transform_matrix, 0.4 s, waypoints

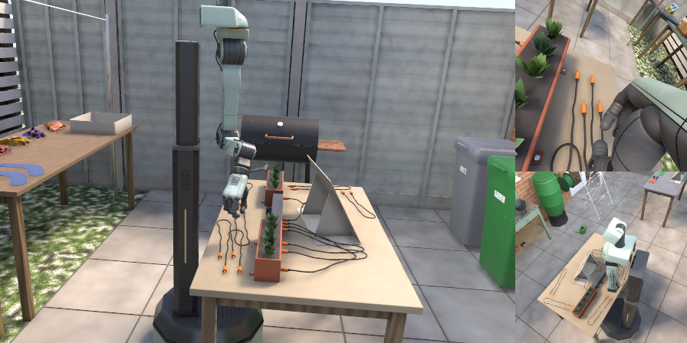R 107 -407 126, 10 6 -99, -52 -85 -10, 7, tips 22 37 128, 24 75 131, 7 52 89, -13 48 79. Base. Camera -34 -1981 803, 12 95 -30, 99 -11 5
matrix: 0.849 -0.518 0.103 0.107 -0.525 -0.849 0.057 -0.407 0.058 -0.103 -0.993 0.126; gripper: 0.007; thumb: 0.022 0.037 0.128; index: 0.024 0.075 0.131; middle: 0.007 0.052 0.089; ring: -0.013 0.048 0.079
base: 0.000 0.000 0.000

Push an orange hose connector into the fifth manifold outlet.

matrix: 0.463 -0.883 0.075 0.084 -0.884 -0.466 -0.039 -0.450 0.069 -0.048 -0.996 0.080; gripper: 0.008; thumb: 0.021 0.037 0.129; index: 0.024 0.076 0.131; middle: 0.008 0.052 0.089; ring: -0.013 0.049 0.079
base: 0.000 0.000 -0.001
